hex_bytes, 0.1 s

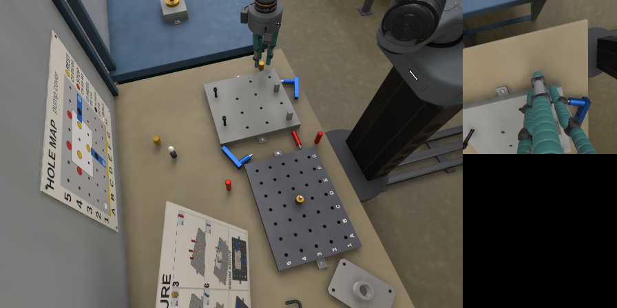R 77 692 743, 0 100 0, 71 0 71, 32. Base. Camera 1606, -4 88 47, 100 4 0

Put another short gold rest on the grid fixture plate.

802802836800800800BF6800800800
